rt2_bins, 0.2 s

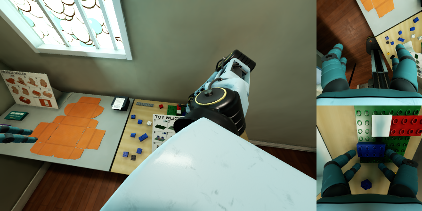R 187 -557 820, 3 0 -100, 50 -86 1, 64, tips 18 -36 131, 19 43 131, -19 30 131, -19 -30 131. L 458 152 1266, 0 0 -100, 0 -100 0, 112, tips 19 66 131, 19 -66 131, -19 -66 131, -19 66 131. Base. Head -52 54. Camera 98 -59 1563, 36 -46 -81, -79 -62 0

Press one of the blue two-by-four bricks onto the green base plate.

0 128 128 130 128 128 128 152 128 131 128 128 122 128 128 127 128 128 129 128 128 128 128 128 128 128 0 128 128 128 128 128 128 128 128 128 128 128 128 128 128 128 128 128
